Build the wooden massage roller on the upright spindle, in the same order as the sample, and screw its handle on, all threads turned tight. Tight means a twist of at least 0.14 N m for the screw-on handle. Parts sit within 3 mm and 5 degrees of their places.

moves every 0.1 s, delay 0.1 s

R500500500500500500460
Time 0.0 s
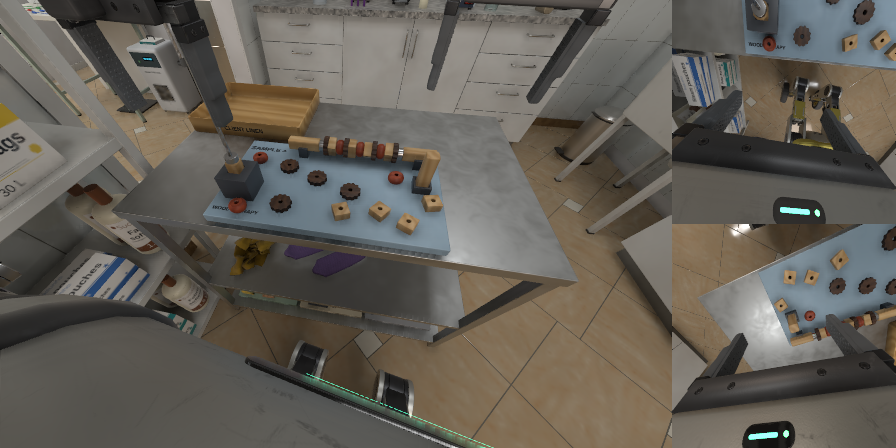C552 R546531331500600500405500531110e588488273 L455531317500600500595500469110e394484281 E518553

R505507500501506497460
R514518499503515494470
R523527499506525490500
R531531499510534488500
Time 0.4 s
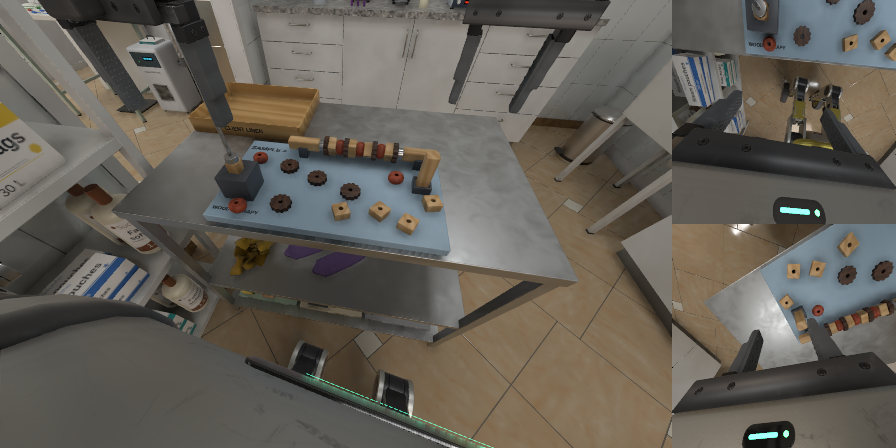C552 R552538331509600504413506550063e591488271 L455531317500600500595500469110e393484281 E518553

R533529500513538488500
R531524500516539490500e507492488
R528517502519538493500e505491488
R525511502521536496500e505492489
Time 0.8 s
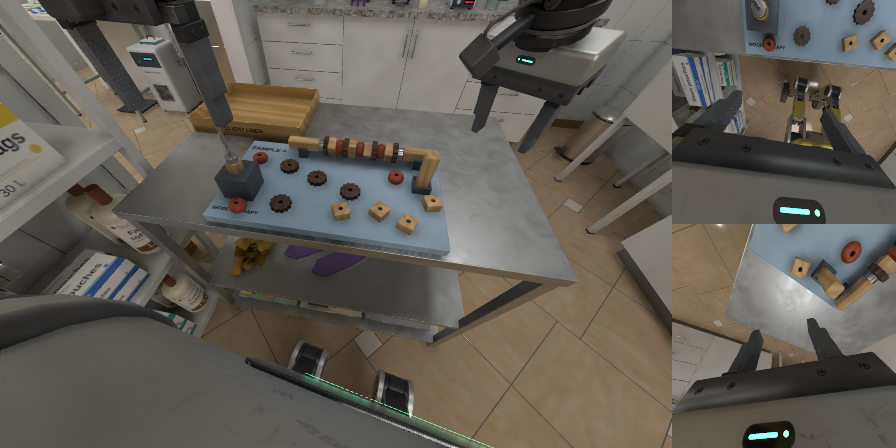C552 R563548331527595514448502586063e593486268 L455531317500600500595500469110e393484281 E518553

R522507502522536499500e505494489
R520503502522535501500e503494490
R517500502522535503500
R515498501523535505500
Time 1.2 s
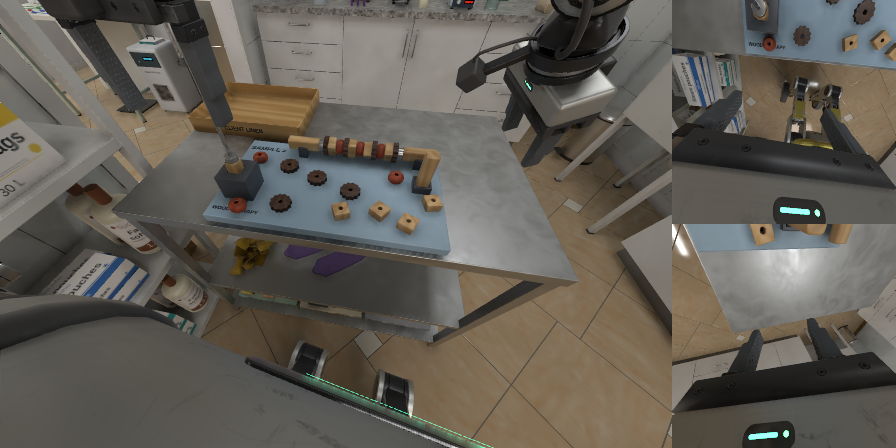C552 R573550332539588527503469595063e596482263 L455531317500600500595500469110e394484281 E518553

R512498500523535508500
R510497499523536510500
R507497499523536513500
R504497498523536515500e504496492
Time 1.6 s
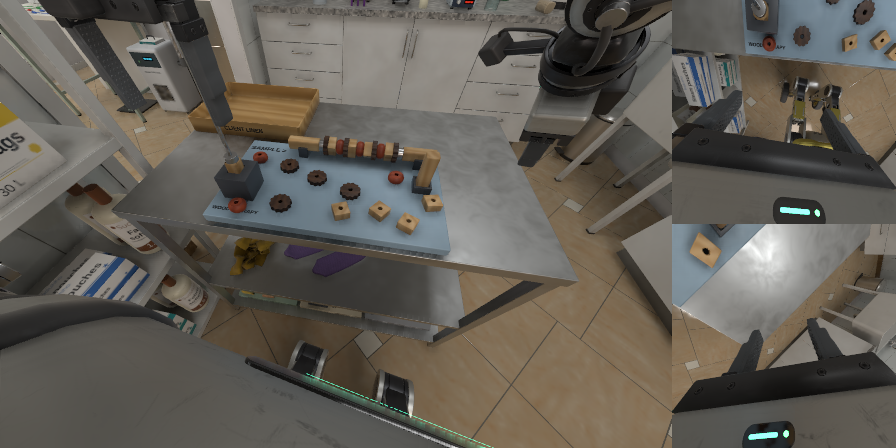C552 R577549332544583534547447570063e597481260 L455531317500600500595500469110e394484281 E518553

R501497496521536517500e503496493
R498498495520536518500e504498493
R494500494519535520500e505500494
R490500493518535522500e506501493
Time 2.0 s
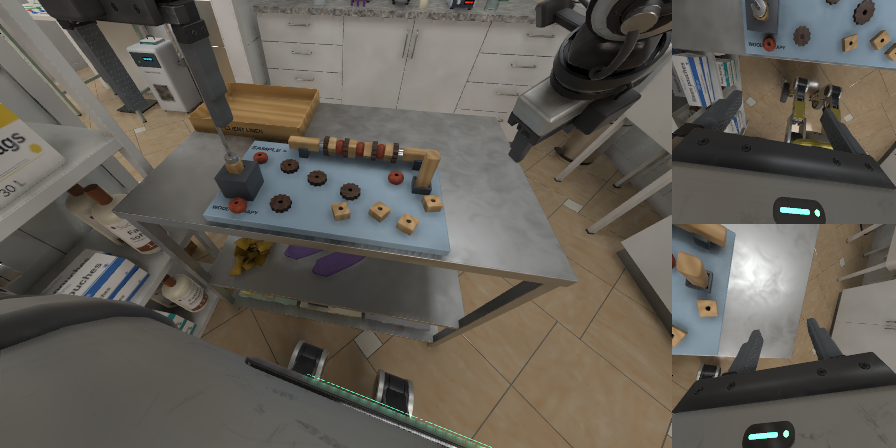C552 R577548329540583538587453511063e599481256 L455531317500600500595500469110e393484281 E518553

R486501492516536524500e506501494
R483503491514536526500e506502494
R483503491510531524500
R484502491506525519500
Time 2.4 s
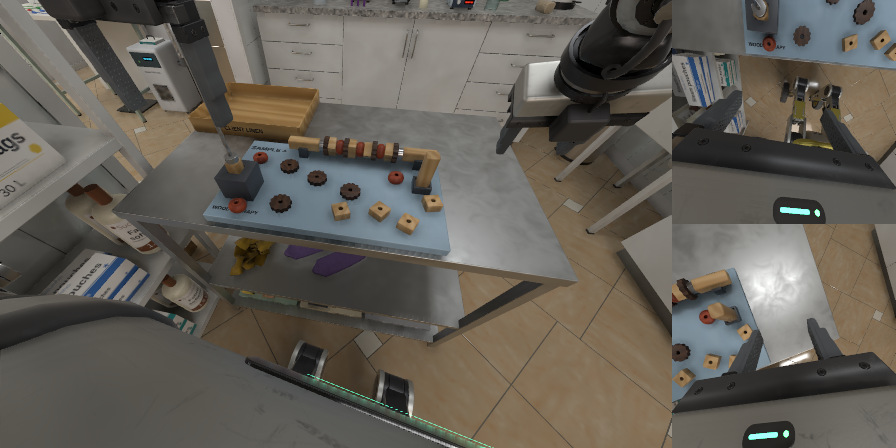C552 R571549326530587538592485463063e601481254 L455531317500600500595500469110e393484281 E518553

R489501494504516512500
R495501497502507506500
hold
hold
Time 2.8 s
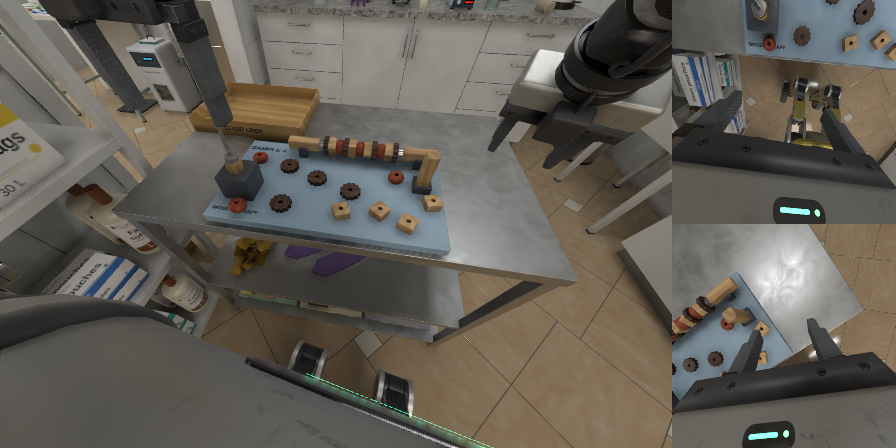C552 R568549324524590537584501445063e603482253 L455531317500600500595500469110e394484281 E518553

hold
B500500503
B500500512
B500500524
R499500501 L499500500 B500500536
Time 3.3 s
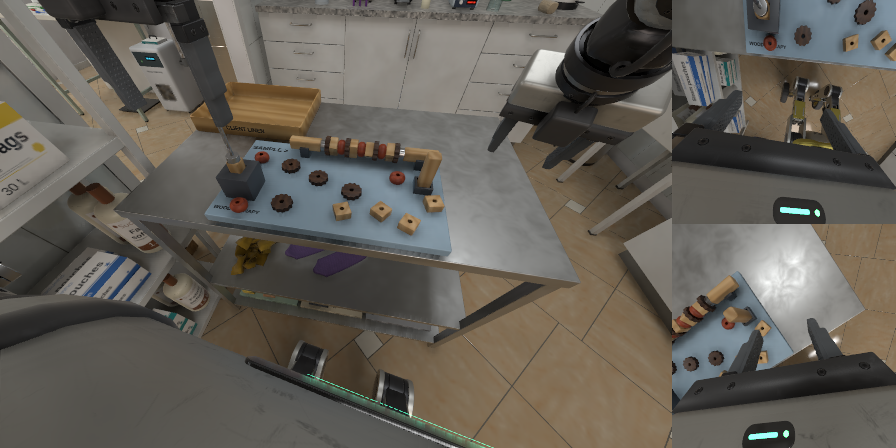C552 R568549324524590537584500446063e602482254 L455531317500600500595500469110e393484280 E518553

B500500547
B500500557
R499500500 B500500565
L499500499 B500500571
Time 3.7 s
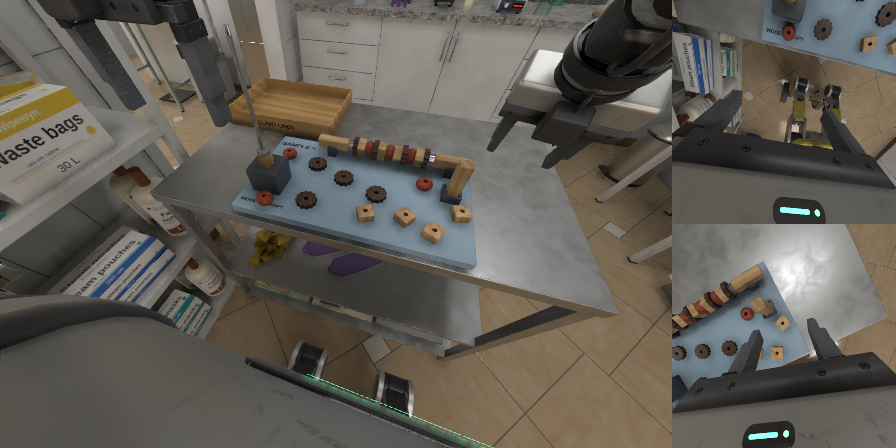C552 R568549324524590537584500446063e603482253 L455531317500600500595500469110e393484281 E518553

R499500500500499500500 B500500575
B500500578
B500500579
B500500578
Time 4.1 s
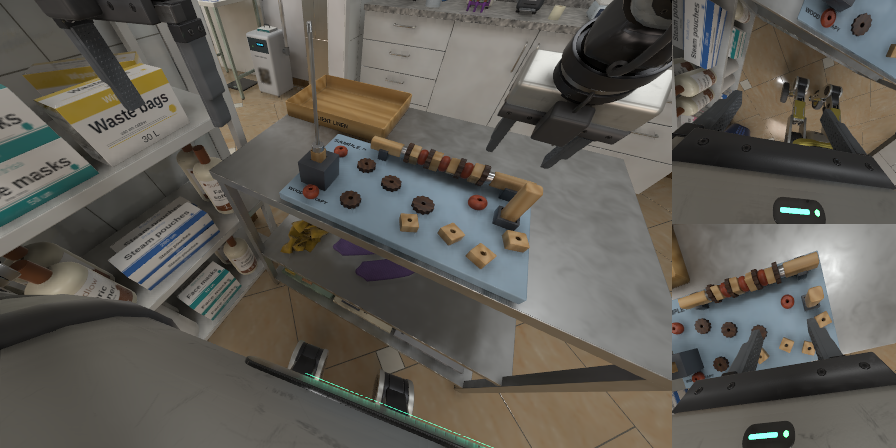C552 R567549324523590537584500446063e602482257 L455531317500600500595500469110e391484278 E518553

B500500574
B500500569
B500500562
B500500554
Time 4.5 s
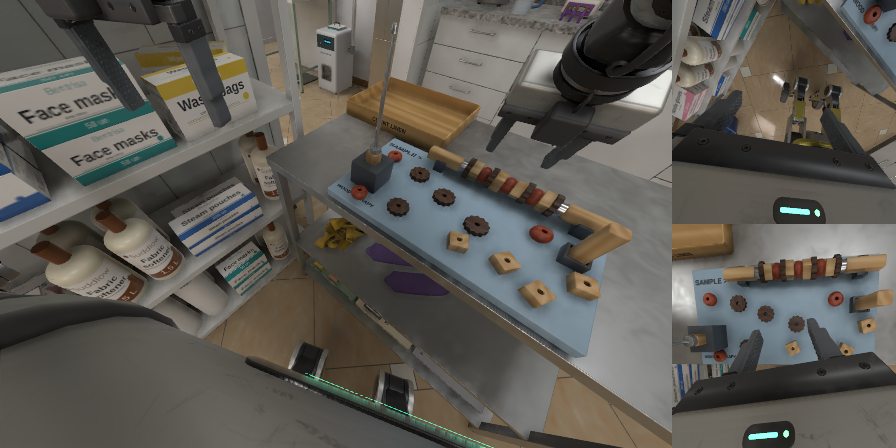C552 R567549324523590537584500446063e602482256 L455531317500600500595500469110e392484278 E518553

B500500544
R501500500 L501500501 B500500533
B500500522
hold
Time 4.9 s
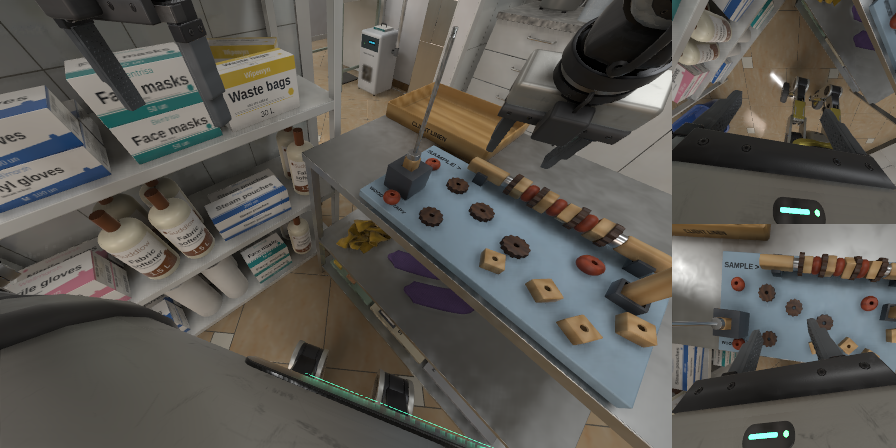C552 R567549324523590537584500446063e603482253 L455531317500600500595500469110e393484281 E518553

R501500499500501500500 L501500500
hold
hold
hold
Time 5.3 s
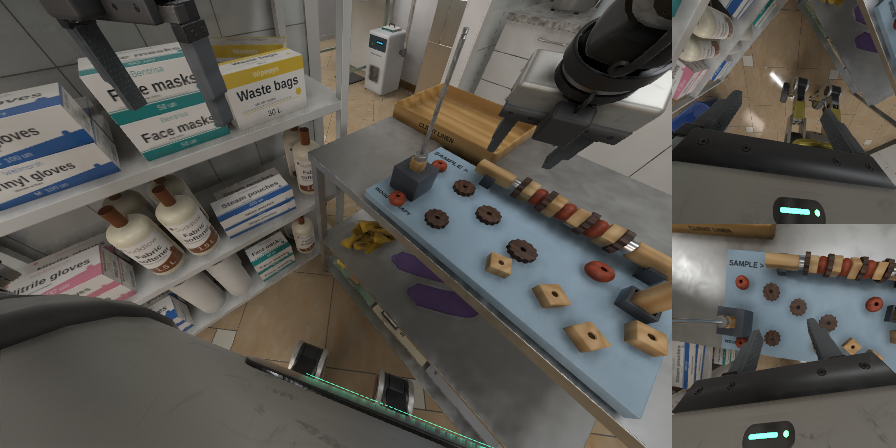C552 R568549324524590537584500445063e603482253 L455531317500600500595500469110e394484281 E518553

hold
R500497500e500497500 L500497500e500497500
R500491500e500491500 L500491500e500491500
R500484500e500484500 L500484500e500484500
R500478500e500480500 L500478500e500479500
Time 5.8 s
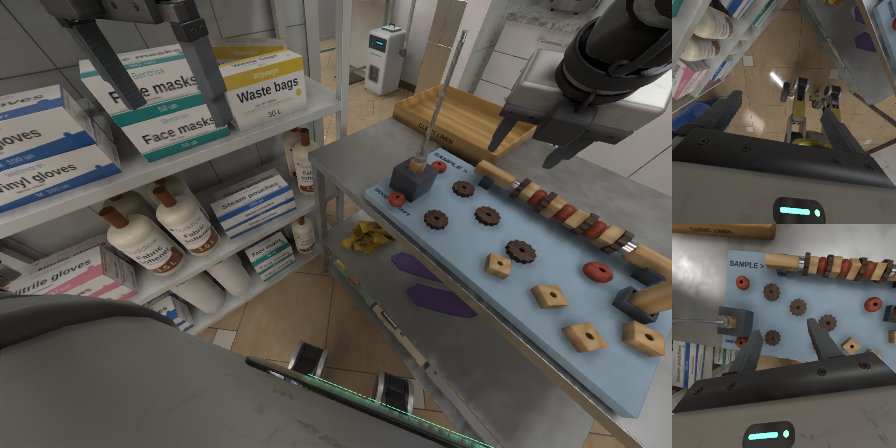C552 R568549324524590537584500445063e603481253 L455531317500600500595500469110e394482281 E518553

R500474500e500477499 L500473500e501476499
R500474500e500477499 L500474500e501477499
R500477500e500478500 L500478500e500478500
R500478500e500478500 L500479500e500478500
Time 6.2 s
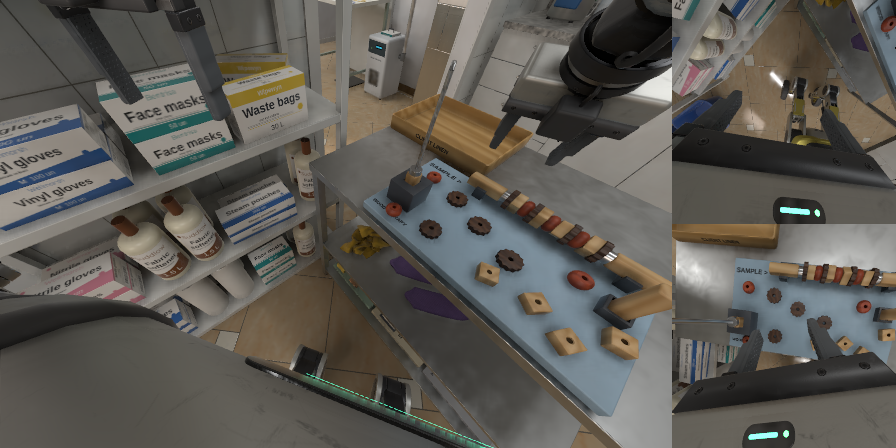C552 R568548324524590537584500446063e603481253 L455529317500600500595500469110e394483281 E518553

R500479500e500478500 L500479500e500478500
R500478500e500478500 L500478500e500478500
R500479500e500478500 L500479500e500479500
R500479500e500479500 L500479500e500479500
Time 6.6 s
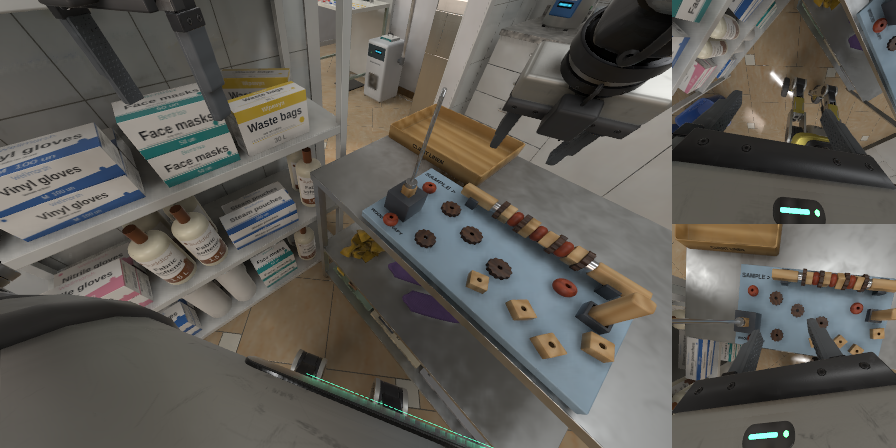C552 R568548324524590537584500445063e603480253 L455529317500600500595500469110e394482281 E518553

R500480500e500479500 L500480500e500480500
R500480500e500479500 L500479500e500479500
R500481500e500479501 L500481500e500479500
R500484500e500480502 L500485500e499481501
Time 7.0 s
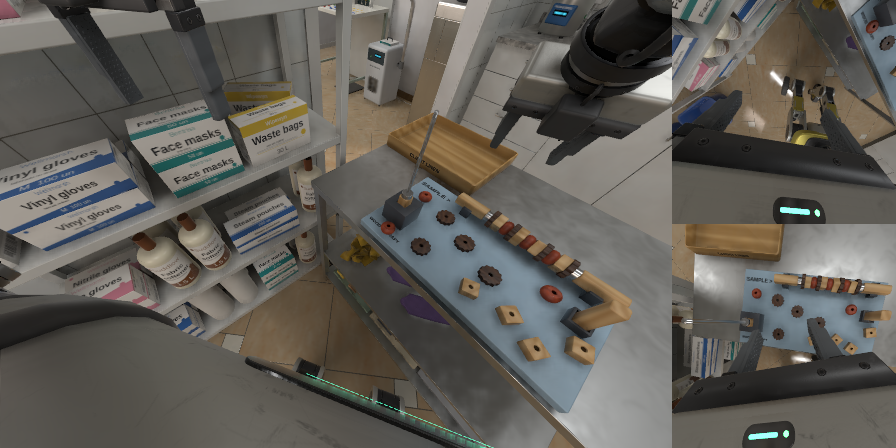C552 R568548324524590537584500445063e603481253 L455529317500600500595500469110e394483281 E518553

R500491500e500487502 L500491500e499487501
hold
hold
hold
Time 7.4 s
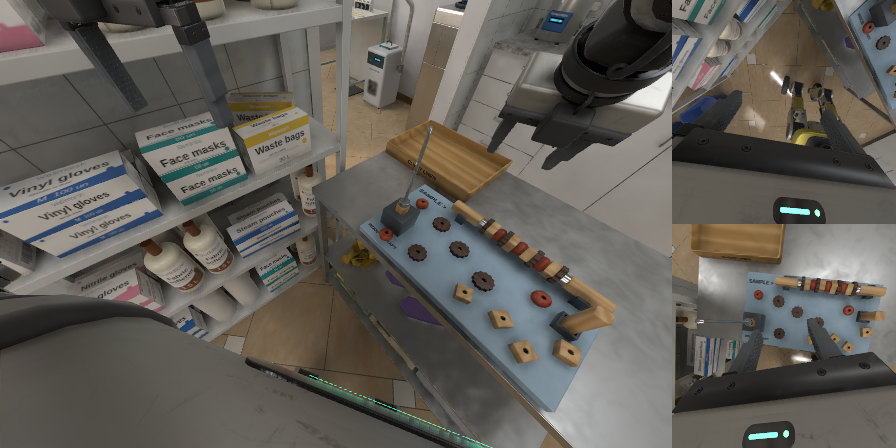C552 R568550324524590537584500445063e603482253 L455532317500600500595500469110e394484281 E518553

hold
hold
E493499
E471496
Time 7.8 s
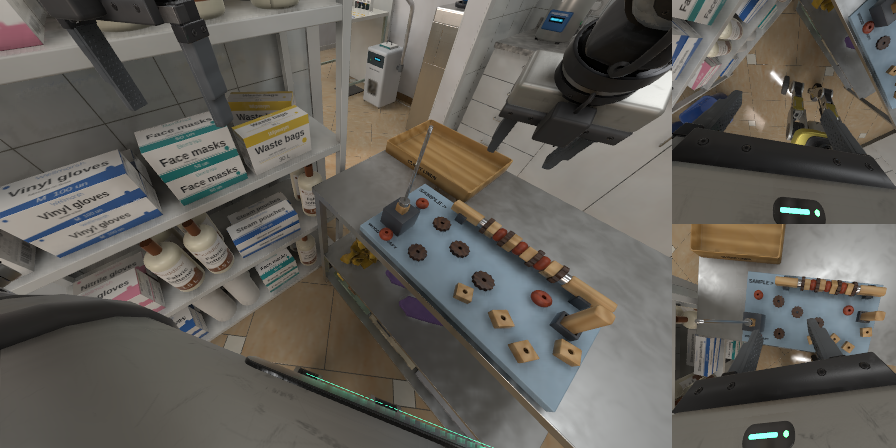C552 R567549324524590537584500446063e603482254 L455531317500600500595500470110e393483280 E518553

E439491
E405487
E382484
E376483
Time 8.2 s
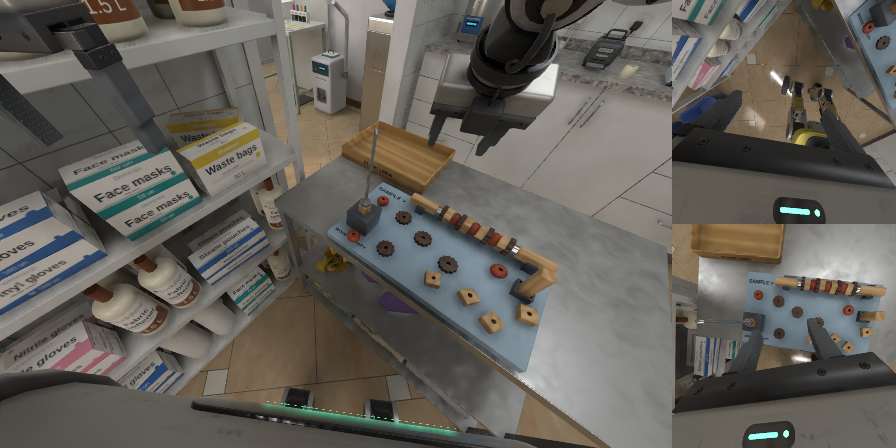C550 R542550338513590542595500469063e594482279 L435532302500600500600500495110e385484251 E503551

E387484
E415488
hold
hold
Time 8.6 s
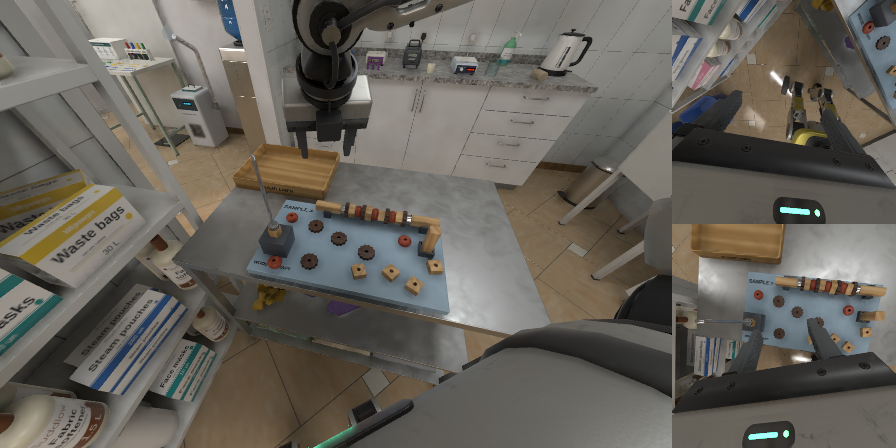C546 R492551345493590543599500515063e565483315 L412533266500600500592500540110e390485198 E477547

hold
hold
hold
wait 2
R498512499501500500500
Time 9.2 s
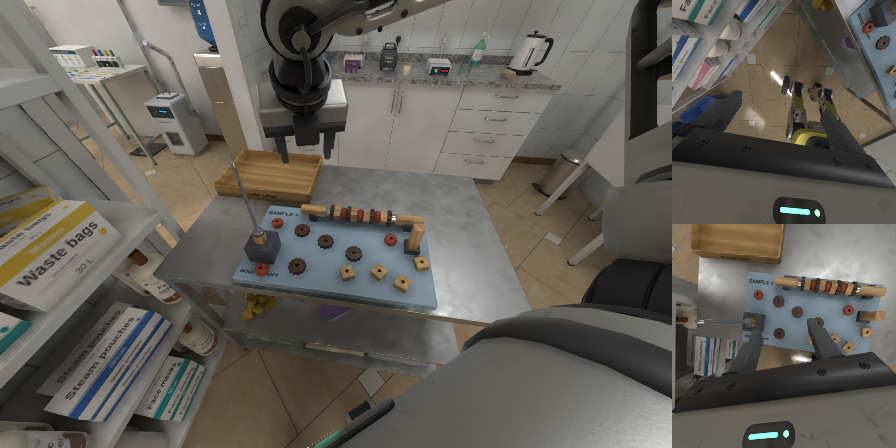C546 R487551345491590543598500519063e561483318 L411533262500600500590500544110e392485193 E474547

R495526497503500500500
R492539496505500500500
R490547495506499501500
R490552494506499502500e474525518
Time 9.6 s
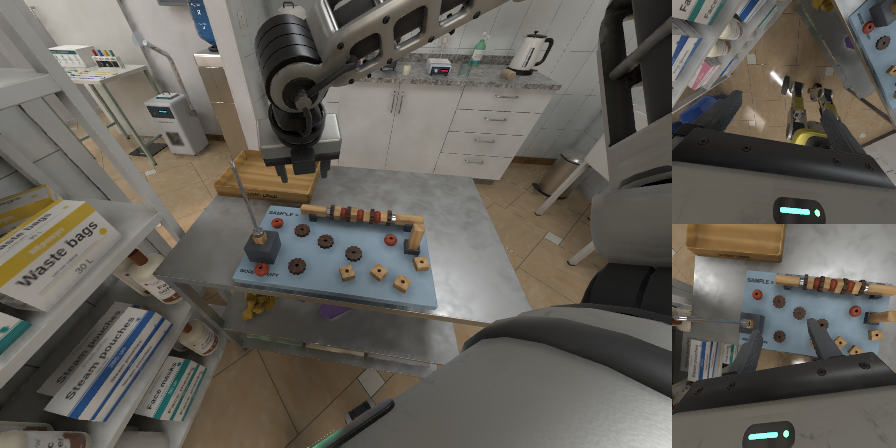C546 R484563343491588548598499519063e556485320 L411533261500600500590500544110e392485192 E474547

R490553493506499502500e472530519
R490552493506499501500e471536518
R490551494506499501500e474543517
R490552494506500502500e474546514
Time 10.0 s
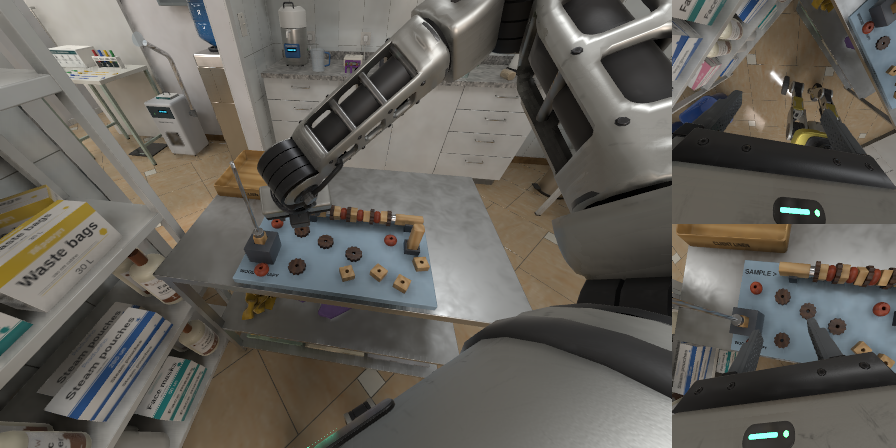C546 R479589340489582556598499521063e542503330 L411533261500600500590500544110e392485193 E474547

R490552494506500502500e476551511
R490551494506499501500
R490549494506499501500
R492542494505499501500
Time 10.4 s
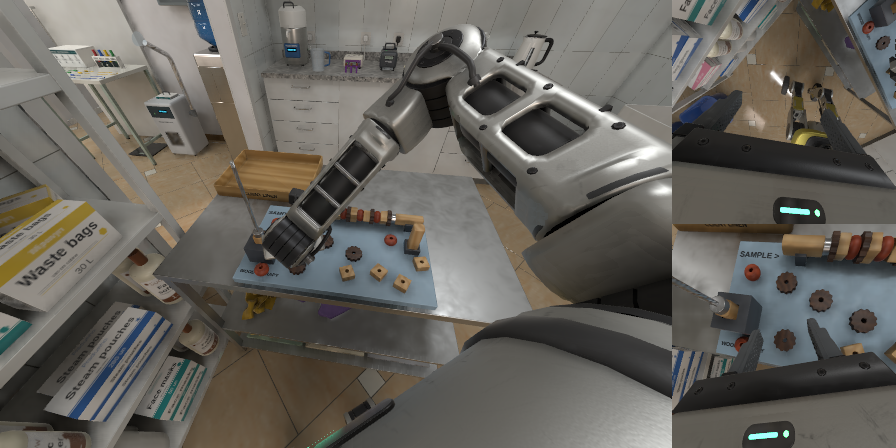C546 R475611338487577563598499521063e531523332 L411533261500600500590500544110e392485192 E474547

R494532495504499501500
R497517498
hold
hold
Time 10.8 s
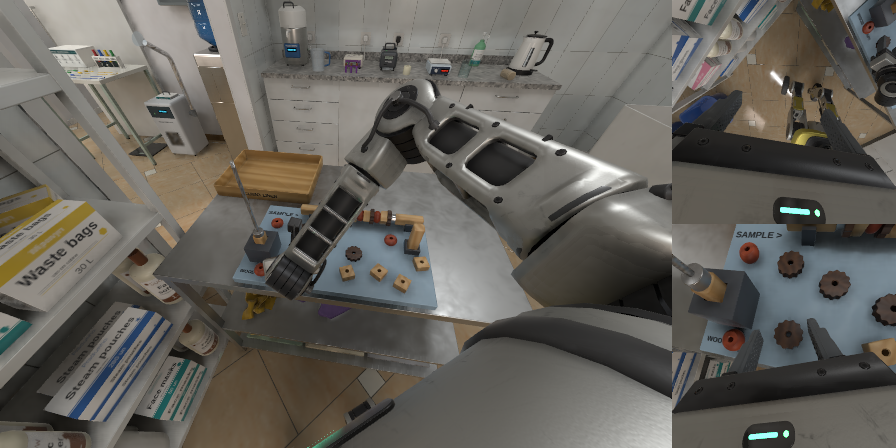C546 R473619336486574565598499522063e526531331 L411533261500600500590500544110e392485192 E474547

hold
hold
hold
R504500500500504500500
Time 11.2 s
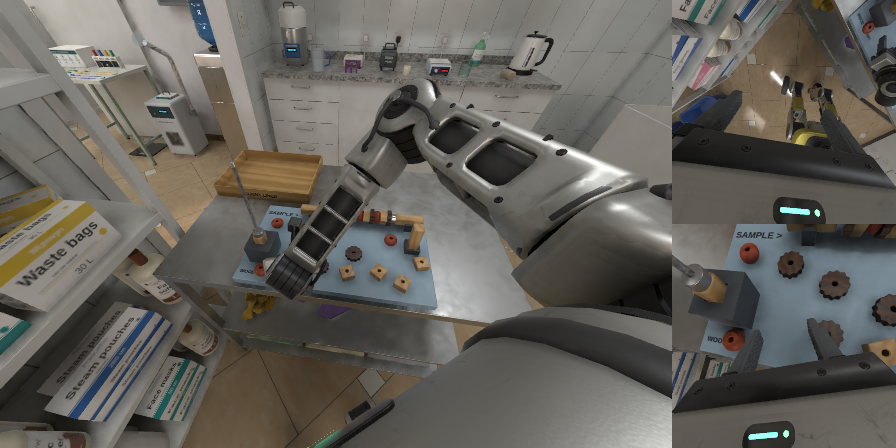C546 R474619336486575565598500522063e527531331 L411533261500600500590500544110e392485192 E474547

R508500500500508500500e497500499
R513500500500513500500
R516500500500516500500
R517500500500517500500
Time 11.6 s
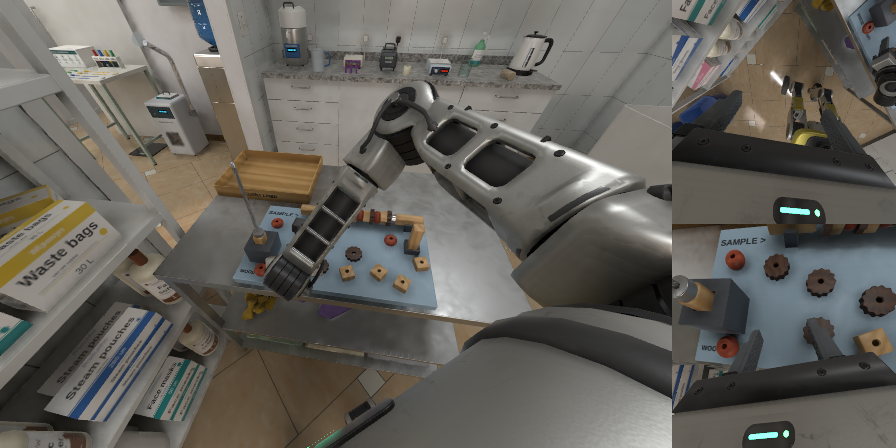C546 R478619336497575567600500505063e526533331 L411533262500600500590500544110e392485193 E474547

R517500500500517500500e506512501
R517500500501518500500e509518501
R517501499500517500500
R514500499500514500500
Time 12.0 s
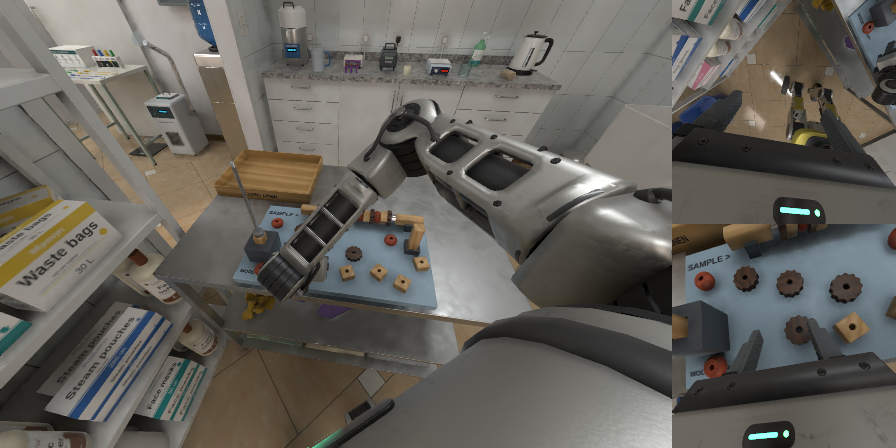C546 R485619336512574566598500482063e528537331 L411533261500600500590500544110e392485192 E474547

R510500500500510500500
R506500500500506500500
hold
hold
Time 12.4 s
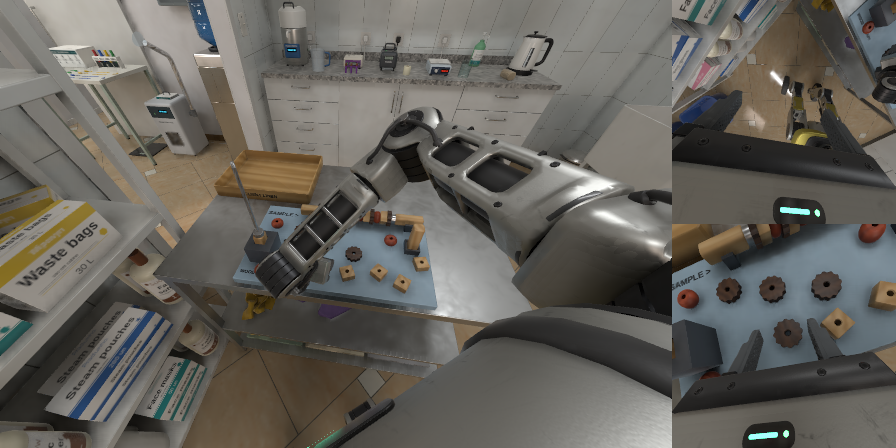C546 R489619336520574564595500470063e530539332 L411533261500600500590500544110e392485192 E474547

hold
R501506502
R502513504
R503517504
R502517504
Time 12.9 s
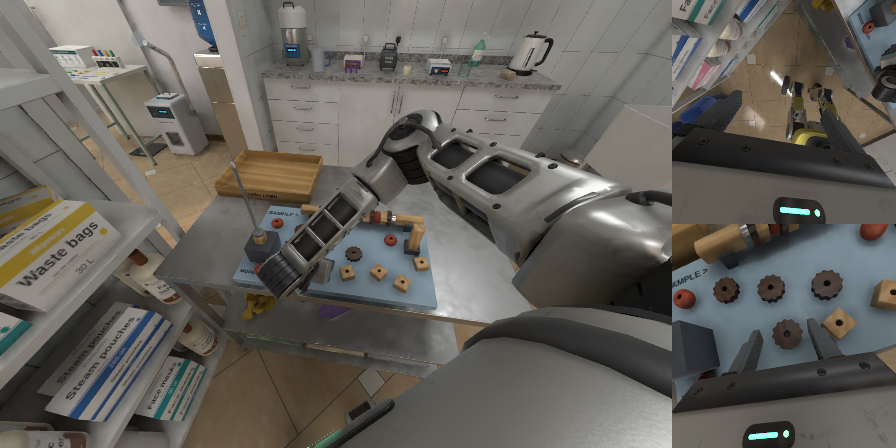C546 R489622337520574564595500470063e530541331 L411533261500600500590500544110e392485193 E474547

R501511503
R500505501500500500500
hold
hold
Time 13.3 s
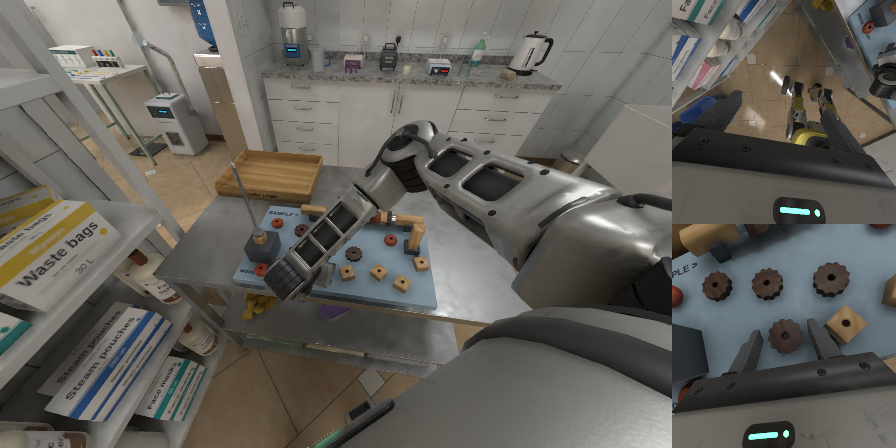C546 R490627338520574564595500470063e530544331 L411533261500600500590500544110e392485192 E474547

R500500500500500500472
hold
hold
hold
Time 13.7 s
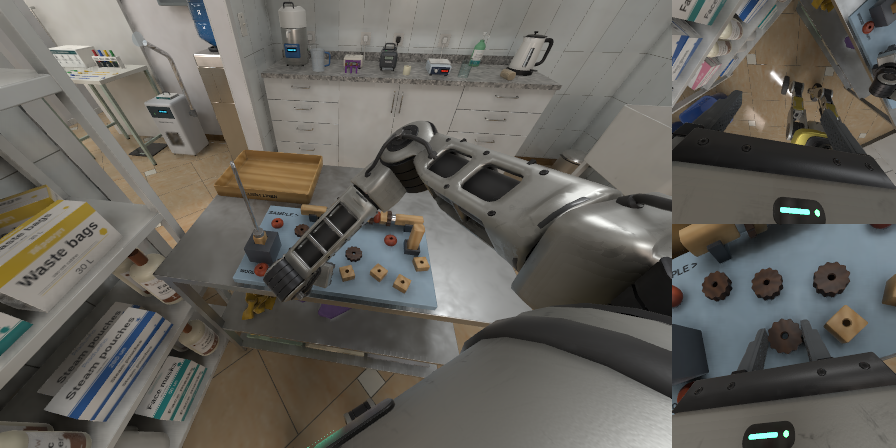C546 R490627338520574564595500470046e530544331 L411533261500600500590500544110e392485192 E474547

R500498500
R499487500
R497474500500498500500
R490462501500494500500e503472505
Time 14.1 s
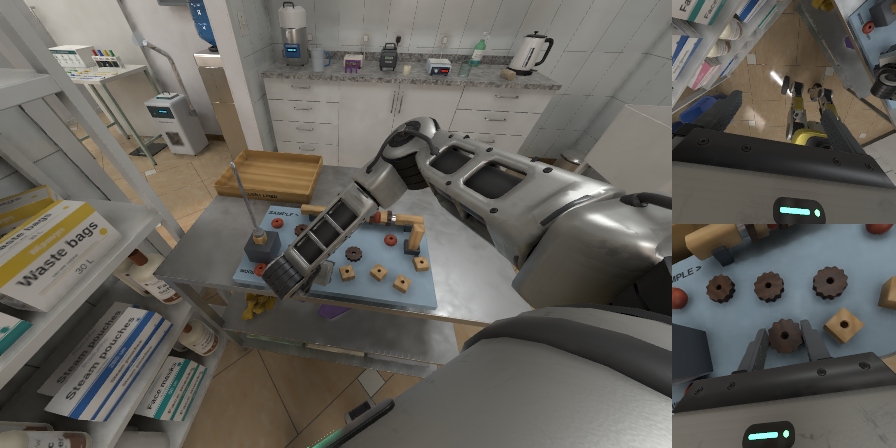C546 R489623338520574564595500470046e530543331 L411533261500600500590500544110e392485192 E474547

R484453502500489500500e502464504
R477449503500485499500
R474450503500484499500
R474451502500483500500
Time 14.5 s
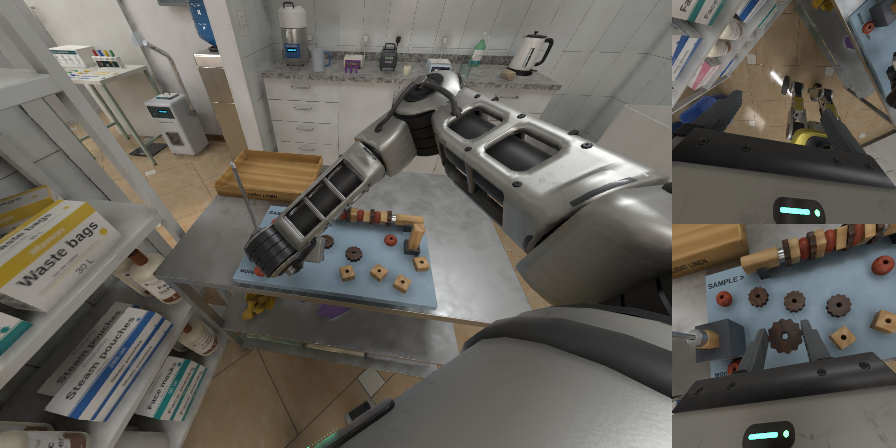C546 R482604339509574566599499487046e532529333 L411533262500600500590500544110e392485193 E474547

R474451502500483501500
R474451503500483500500e507467496
R473451503500483500500e507468495
R473451502500482500500e508471494
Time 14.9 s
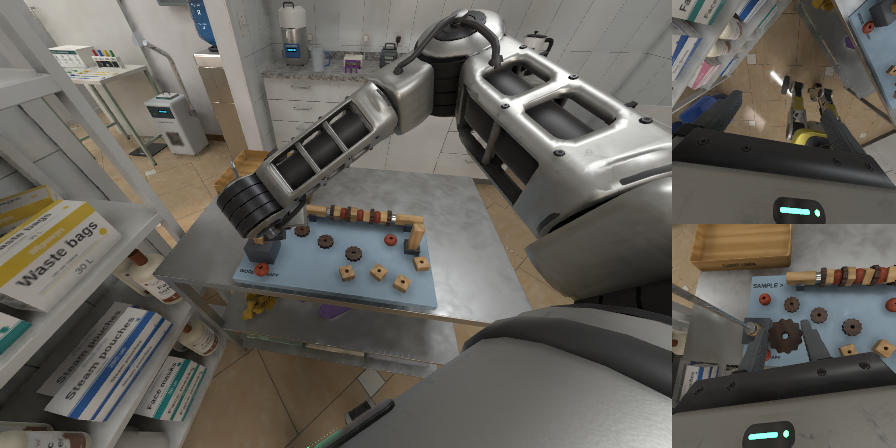C546 R469580340490575566599499516046e535512331 L411533261500600500590500544110e392485192 E474547

R473451502500483500500
R474451503500483500500
R474452503500483501500
R478460502500486501500
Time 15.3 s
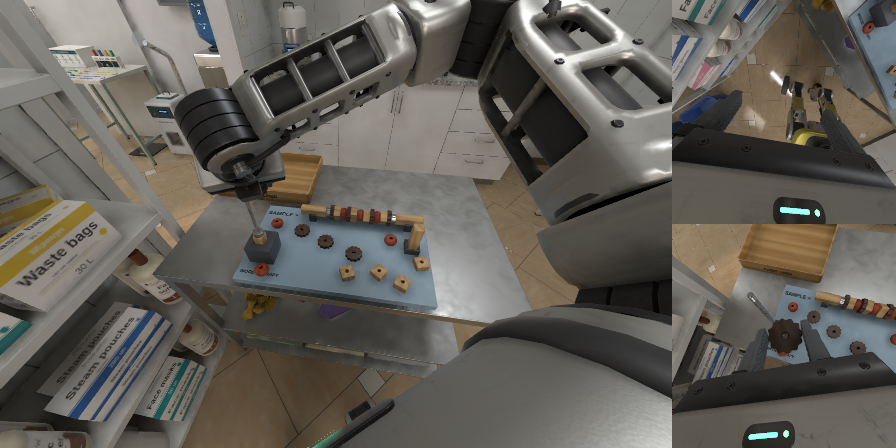C546 R458559341474575561592500540046e539502329 L411533261500600500590500544110e392485192 E474547

R484470501500489500500
R491483501
R497494501501498500500
hold
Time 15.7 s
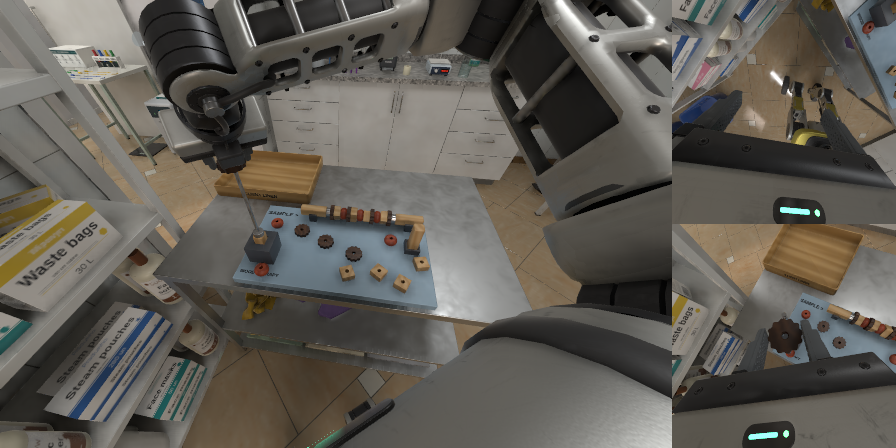C546 R453551341468575558587500549046e540500328 L411533261500600500590500544110e392485193 E474547

hold
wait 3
R501501500
hold
hold
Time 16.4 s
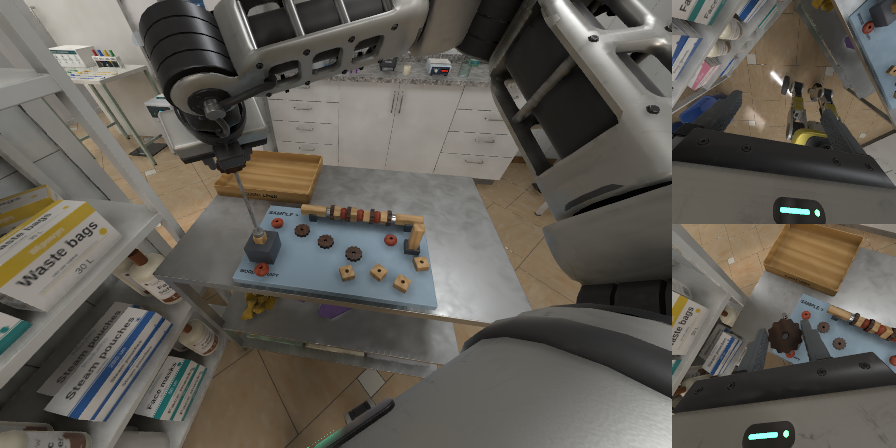C546 R453551341467574559587499549046e540500328 L411533262500600500590500544110e392485192 E474547

hold
R495500510e498499499
R490500520e495501500
R489500521
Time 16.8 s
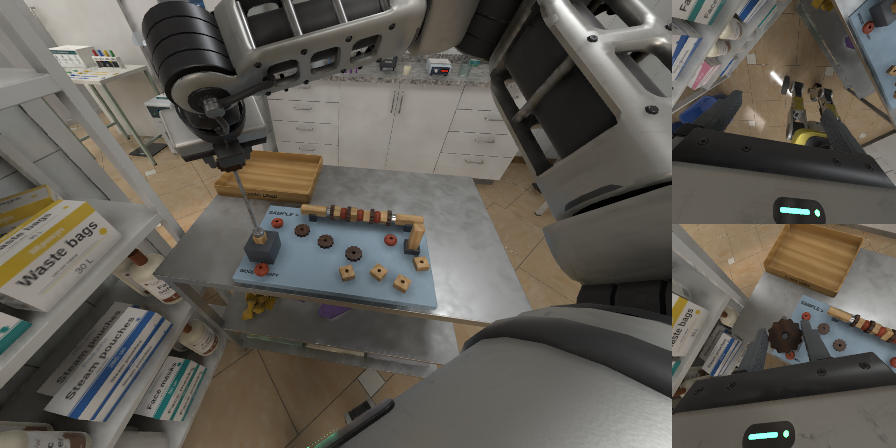C546 R452551344468574559587499549046e540500328 L411533261500600500590500544110e392485193 E474547

R492501516
R496502509
R499505503
R500509500
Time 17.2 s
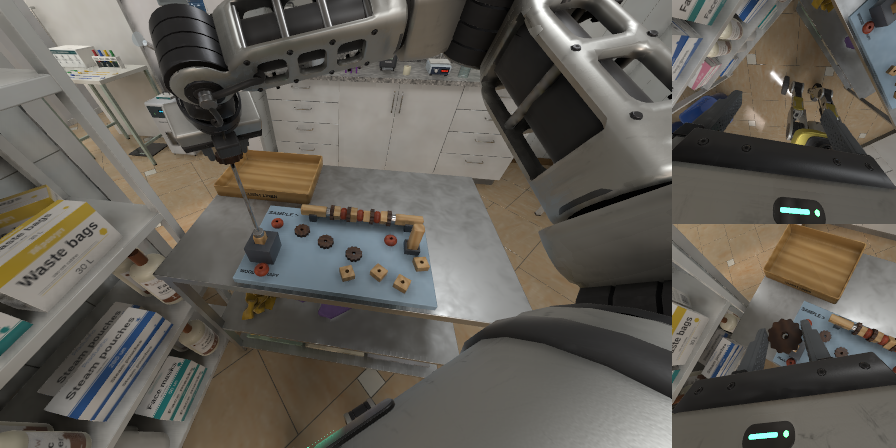C546 R449552350468574559587499549046e538501329 L411533262500600500590500544110e392485192 E474547

R500514500
R500524500
R500535499
R500544500
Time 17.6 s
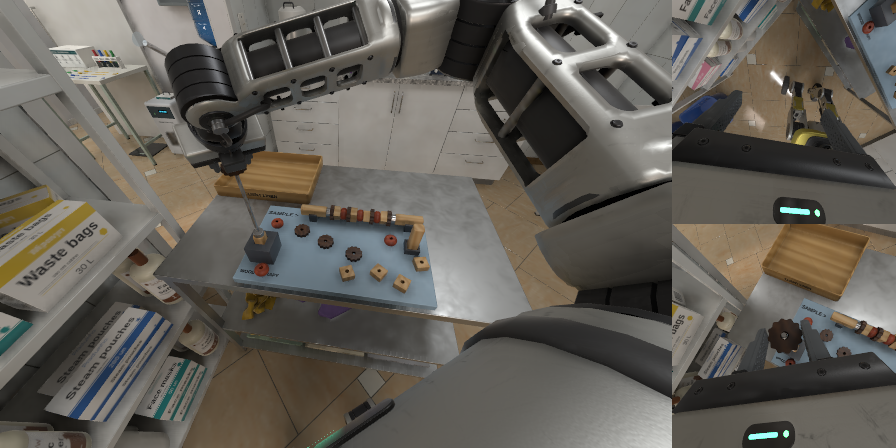C546 R449560350468574559587499549046e537504330 L411533261500600500590500544110e392485193 E474547

R500550500e493523505
R501557500e491525504
R501555500
R500551500
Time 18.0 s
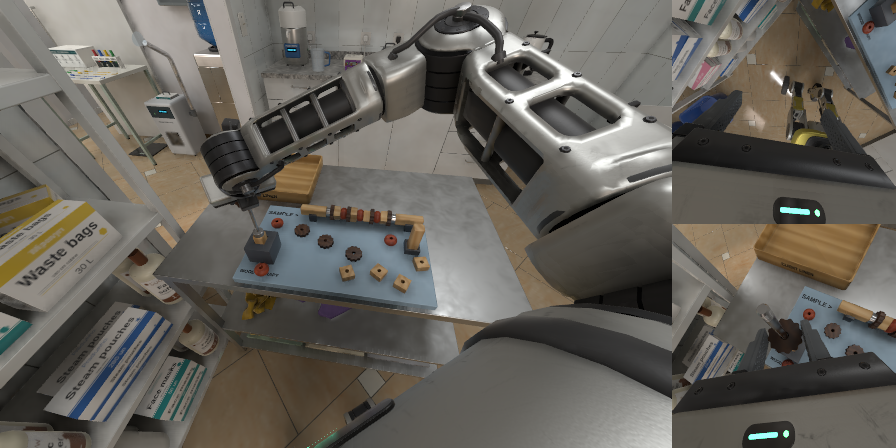C546 R449584350468574559587499549046e533517332 L411533261500600500590500544110e392485192 E474547

R501549499
R500541500
R500530500e493517499
R500516500
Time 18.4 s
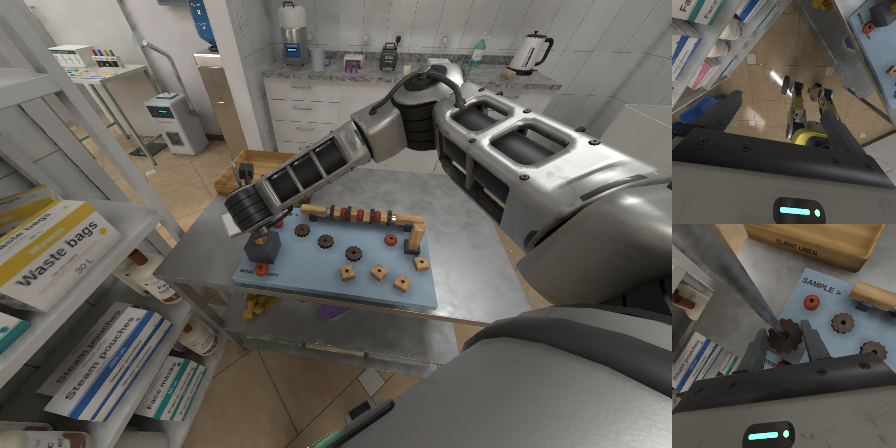C546 R449600350468574559587499549046e531527332 L411533261500600500590500544110e392485192 E474547

R500506500500500500514
hold
hold
hold
R501499498
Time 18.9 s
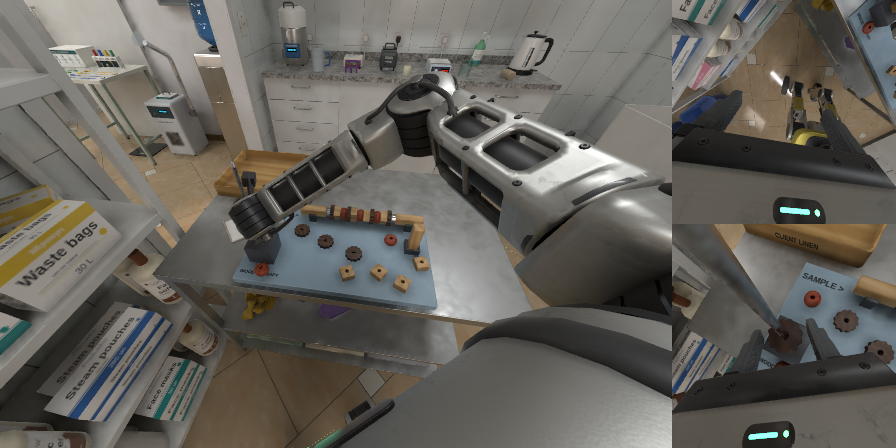C546 R449603350468574559587499549060e530529332 L411533261500600500590500544110e392485192 E474547

R507499489
R514499478500501500490
R522500468500504500500e505500502
R529503464500508500500e503502501
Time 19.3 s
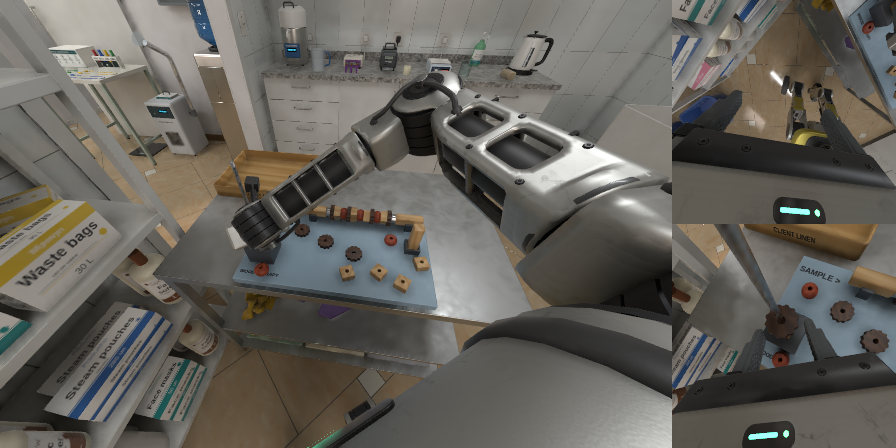C546 R453603344468574559588500548050e531529333 L411533261500600500590500544110e392485192 E474547

R536506470500513500500e504507501
R543509479500517500500e506511501
R548510487500519500500e512513502
R551511491500519500500e516514502
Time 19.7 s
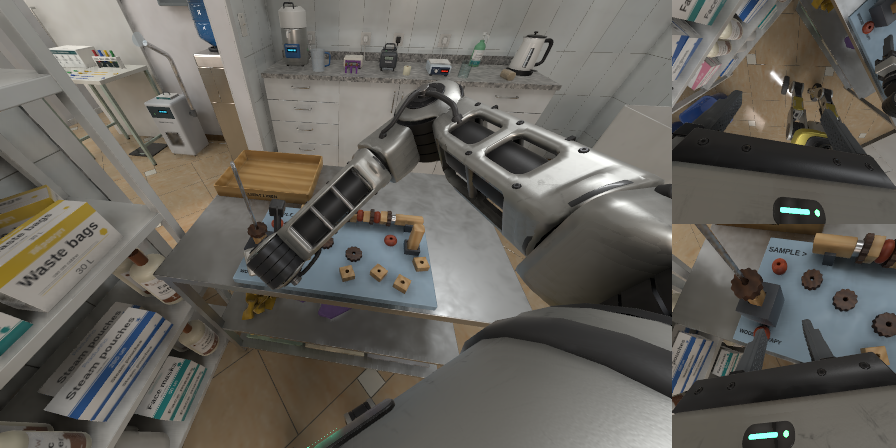C546 R472606332482574565596500526050e535533333 L411533261500600500590500544110e392485193 E474547

R552510494500519500500e519512502
R552510494500520499500e520512502
R552510494500520499500e521512501
R551510493500519499500e523513500
